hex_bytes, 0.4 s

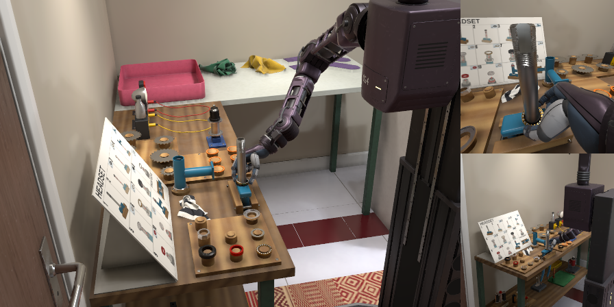R 11 689 1161, -23 74 -63, -94 0 34, 22, tips 13 14 104, 13 62 105, 5 37 58, -8 35 51, -18 34 46. Base. Camera 1557, -2 46 89, 100 4 0

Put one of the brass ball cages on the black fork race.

800800800800800800B3C7F77A48067F5859806800800800800800800800800800800800800
